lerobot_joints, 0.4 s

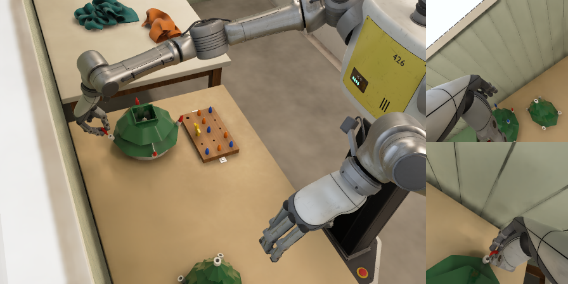R joints 61 34 -43 41 58 -75 15, 786 -382 111, -42 3 -91, 91 -6 -42, 5, tips 17 39 135, 26 60 136, 7 60 135, -11 46 62. L joints 76 87 -52 113 -98 77 -133, 564 301 441, 0 0 -100, -100 0 0, 104, tips 9 10 133, 25 -112 135, 6 -113 135, -11 -113 131. Torso joints 802. Base. Camera 875 543 1059, -31 -59 -75, -91 41 6
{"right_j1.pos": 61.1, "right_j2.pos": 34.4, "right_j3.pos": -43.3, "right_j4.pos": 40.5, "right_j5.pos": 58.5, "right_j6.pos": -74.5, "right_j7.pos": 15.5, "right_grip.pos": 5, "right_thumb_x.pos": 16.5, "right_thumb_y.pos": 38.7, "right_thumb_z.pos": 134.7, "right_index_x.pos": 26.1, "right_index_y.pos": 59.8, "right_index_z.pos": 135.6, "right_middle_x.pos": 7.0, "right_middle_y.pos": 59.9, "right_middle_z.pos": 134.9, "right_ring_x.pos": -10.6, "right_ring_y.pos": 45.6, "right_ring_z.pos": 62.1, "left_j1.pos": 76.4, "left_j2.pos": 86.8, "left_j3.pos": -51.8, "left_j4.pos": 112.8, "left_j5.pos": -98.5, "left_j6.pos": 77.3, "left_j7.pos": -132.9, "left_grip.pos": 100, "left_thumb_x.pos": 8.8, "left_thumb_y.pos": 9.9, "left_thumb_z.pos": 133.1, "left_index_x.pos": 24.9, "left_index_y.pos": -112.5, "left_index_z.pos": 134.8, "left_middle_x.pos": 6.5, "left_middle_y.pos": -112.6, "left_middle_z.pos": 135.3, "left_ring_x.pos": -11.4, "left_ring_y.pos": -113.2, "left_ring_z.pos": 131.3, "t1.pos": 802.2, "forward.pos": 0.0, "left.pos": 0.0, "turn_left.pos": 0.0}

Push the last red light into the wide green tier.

{"right_j1.pos": 59.0, "right_j2.pos": 34.5, "right_j3.pos": -43.3, "right_j4.pos": 42.6, "right_j5.pos": 57.3, "right_j6.pos": -73.9, "right_j7.pos": 16.7, "right_grip.pos": 0, "right_thumb_x.pos": 17.7, "right_thumb_y.pos": 45.1, "right_thumb_z.pos": 133.0, "right_index_x.pos": 24.8, "right_index_y.pos": 54.8, "right_index_z.pos": 133.8, "right_middle_x.pos": 7.0, "right_middle_y.pos": 58.5, "right_middle_z.pos": 134.2, "right_ring_x.pos": -10.6, "right_ring_y.pos": 45.6, "right_ring_z.pos": 62.2, "left_j1.pos": 76.4, "left_j2.pos": 86.8, "left_j3.pos": -51.8, "left_j4.pos": 112.8, "left_j5.pos": -98.5, "left_j6.pos": 77.3, "left_j7.pos": -132.9, "left_grip.pos": 100, "left_thumb_x.pos": 8.8, "left_thumb_y.pos": 9.9, "left_thumb_z.pos": 133.1, "left_index_x.pos": 24.9, "left_index_y.pos": -112.4, "left_index_z.pos": 134.9, "left_middle_x.pos": 6.5, "left_middle_y.pos": -112.6, "left_middle_z.pos": 135.3, "left_ring_x.pos": -11.4, "left_ring_y.pos": -113.2, "left_ring_z.pos": 131.3, "t1.pos": 802.2, "forward.pos": -0.1, "left.pos": 0.0, "turn_left.pos": 0.0}
